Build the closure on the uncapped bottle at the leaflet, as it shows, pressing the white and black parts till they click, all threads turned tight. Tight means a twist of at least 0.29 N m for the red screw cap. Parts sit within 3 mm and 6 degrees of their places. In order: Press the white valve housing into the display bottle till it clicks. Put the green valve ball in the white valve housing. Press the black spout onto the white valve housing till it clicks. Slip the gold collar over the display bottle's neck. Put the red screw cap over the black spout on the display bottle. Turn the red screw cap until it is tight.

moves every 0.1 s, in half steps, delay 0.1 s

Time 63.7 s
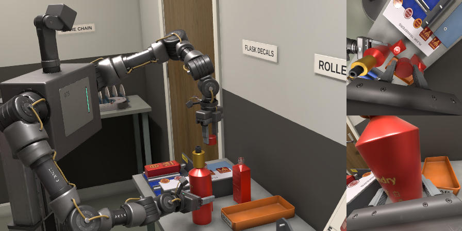C516 R518689633571520567569500427077e418665549 L527643653500600500569500572042e501556707

L480462408500472500500e489480420
L483468420499474501500e484474428
L489478445497482500500e485478449
L494486466499488499500
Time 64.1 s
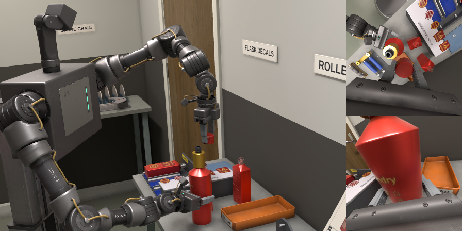C516 R517689632571520567569500427077e418665549 L523636634499600500554500584042e499550690

L497494486
L500498494500498500500
hold
hold
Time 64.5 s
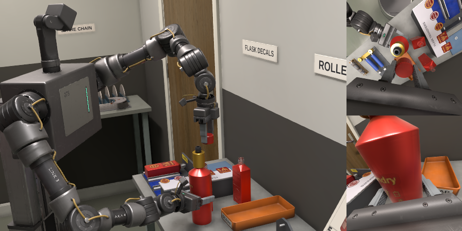C516 R517689633571520567569500427077e418665549 L522635631500600500551500586042e498549686

hold
hold
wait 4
L489498497
L477500495
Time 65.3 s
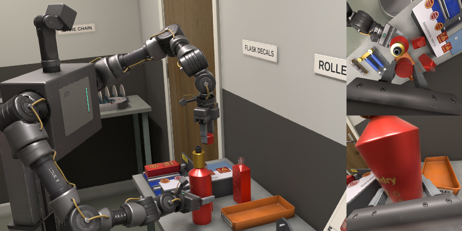C516 R517689633571520567569500427077e418665549 L522635631500600500551500586042e498549686

L469500492
L469502492
L472504492
L477506495
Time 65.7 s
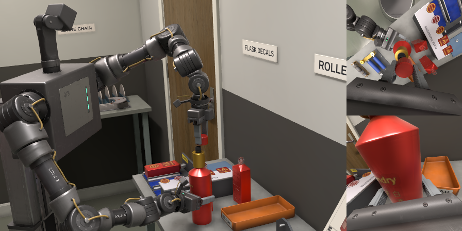C516 R517689633571520567569500427077e418665549 L517635630500600500551500586042e498549686

L484508496
L490506499
L496504499
L497502500
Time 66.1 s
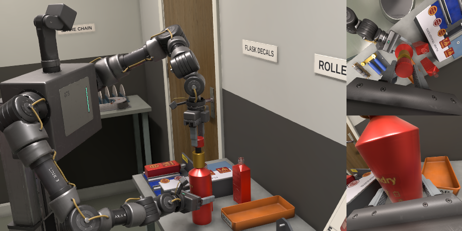C516 R517689633571520567569500427077e418665549 L513637629500600500551500586042e498550686

hold
hold
L500500500
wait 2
L500502500
L500504500
L500508500
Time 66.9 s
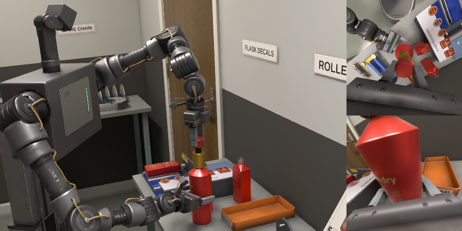C516 R517689633571520567569500427077e418665549 L513637629500600500551500586042e498550686

L500510500
L500514500
L500516500
L500514500
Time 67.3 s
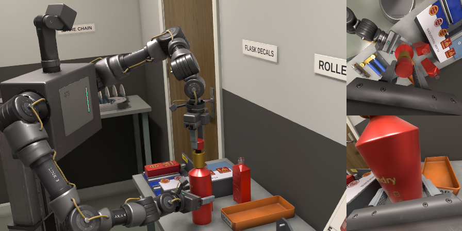C516 R517689633571520567569500427077e418665549 L513639629500600500551500586042e499551686

L500512500
hold
hold
L501504501500532500500
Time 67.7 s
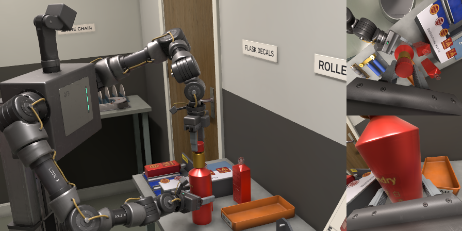C516 R517689633571520567569500427077e418665549 L513641629500600500551500586042e499553685

L501506501500566500500e494486497
L500506500500592500500
L500506500500604500500
L500506500500612500500e489478492
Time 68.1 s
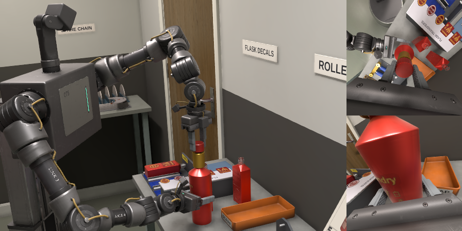C516 R517689633571520567569500427077e418665549 L513641629500600500580500560042e498550685

L500506500500616500500
L500506500500616500500
L500506500499614501500e489480492
L500504500499614501500
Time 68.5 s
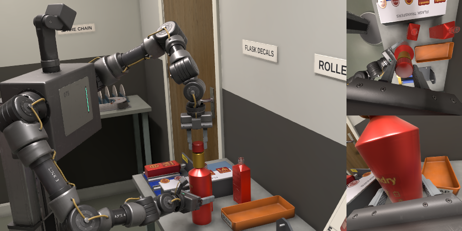C516 R517689633571520567569500427077e418665549 L513641629500600500599500485042e496546683

L500504500500614500500e494492494
L500504500500616500500
L500502500500616500500e501502499
L500502500500616500500
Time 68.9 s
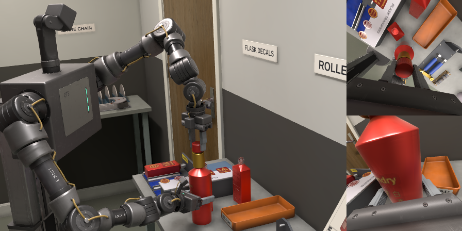C516 R517689633571520567569500427077e418665549 L513641629500600500565500424042e494543682

L500502500500614500500e501502501
L499500501500614500500
L499500501501612501500e501502501
L499500501501614501500
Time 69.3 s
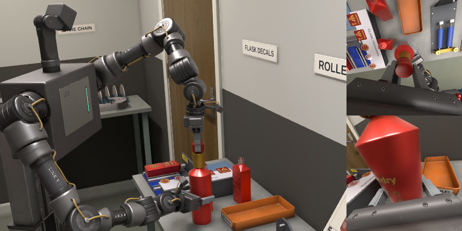C516 R517689633571520567569500427077e418665549 L513641629500600500479500402042e494542682

L500500500500614500500e503504503
L499500501500614500500
L499500501500614500500e503504500
L500500500500614500500
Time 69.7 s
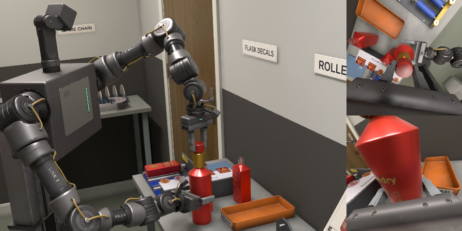C516 R517689633571520567569500427077e418665549 L513641629500600500415500448042e494542682

L500500500501614501500e501504499
L500500500500614500500
L499500501500612500500e501502501
L499500501500612500500
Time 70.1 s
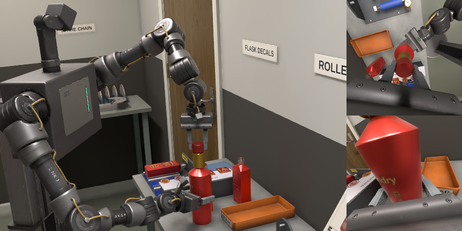C516 R518689633571520567569500427077e418665549 L513642628500600500404500527042e494542682

L501500501500612500500e501502499
L500500500500614500500
L500500500500612500500
L499500501500602500500
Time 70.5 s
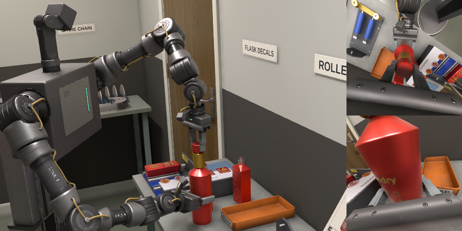C516 R518689633571520567569500427077e418665549 L513642629500600500452500588042e494542681

L500500500500584500512
L500500500500550500500
hold
hold
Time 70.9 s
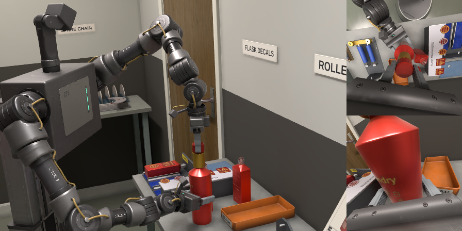C516 R518689633571520567569500427077e418665549 L513642629500600500506500600042e491539679

hold
hold
L500498500500470500500
L500498500500438500500
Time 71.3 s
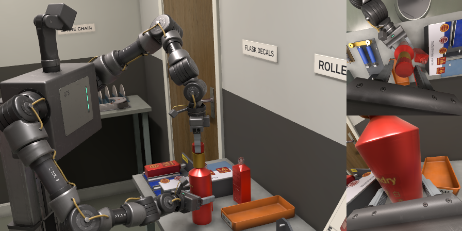C516 R517689633571520567569500427077e418665549 L513642629500600500508500600054e491539679

L500498500500412500500
L500500500500398500500
L500500500501392499500
L500500500501390499500
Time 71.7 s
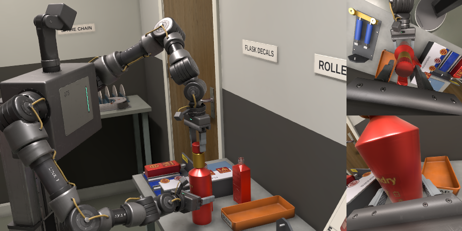C516 R517689633571520567569500427077e418665549 L514641629500600500446500584054e494542682

L499500501500392500500
L500500500500392500500
L500500500500392500500
L500500500500392500500e509518506
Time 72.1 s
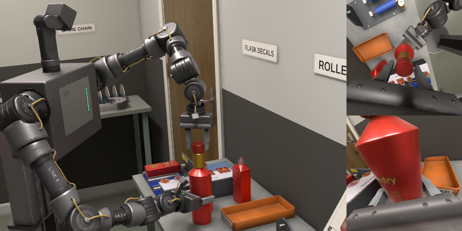C516 R517689633571520567569500427077e418665549 L513641629500600500405500531054e497547684

L500500500500392500500
L499500499500392500500
L499500499500392500500
L500500500500390500500e503508503
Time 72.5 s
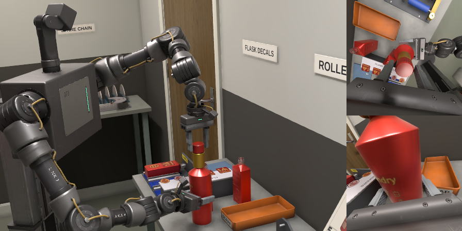C516 R517689633571520567569500427077e418665549 L513642629500600500415500447054e499551685

L500500500500390500500e499498499
L499500501501392499500
L499500501500390500500e499496499
L500500500500392500500
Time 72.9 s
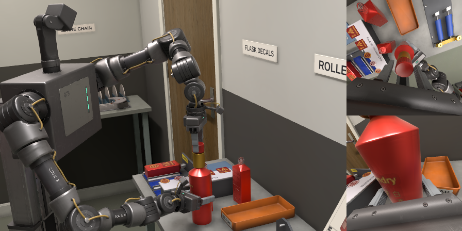C516 R517689633571520567569500427077e418665549 L513642629500600500478500403054e499553686

L500498500500392500500e497494497
L500500500500390500500
L500500500500392500500e499496499
L500500500500390500500e499496499
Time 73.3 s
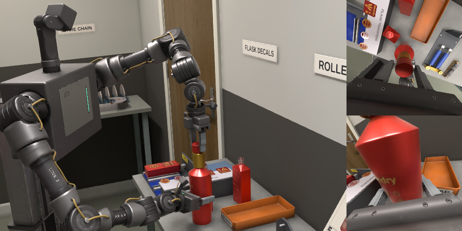C516 R517689633571520567569500427077e418665548 L513641629500600500553500415054e499553686

L500500500500390500500
L497500500500390500500e500500500
L500500500500390500500
L500498500500392500500e497494497
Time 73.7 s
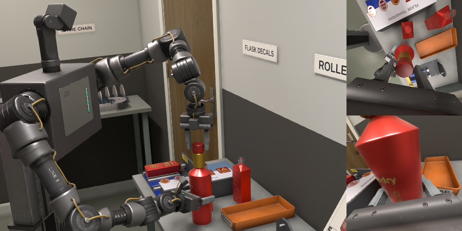C516 R518689633571520567569500427077e418665549 L513641629500600500597500477054e499553686

L500502500500392500500
L500500500500394500500e499496499
L500500500500392500500e499496499
L500498500500394500500
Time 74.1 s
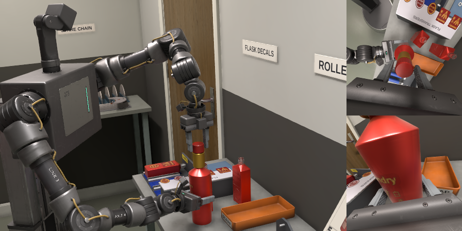C516 R517689633571520567569500427077e418665549 L514642629500600500586500552054e499553685

L500500500500402500500
L500500500500420500500e506514506
L500500500500452500500
hold
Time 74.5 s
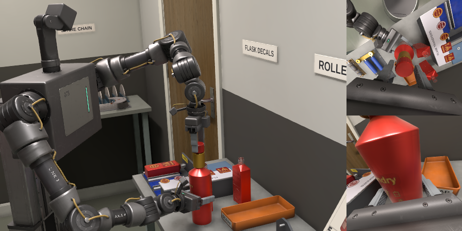C516 R518689633571520567569500427077e418665549 L514641629500600500538500593054e500555686

hold
L500500500500502500482
L500500500
hold
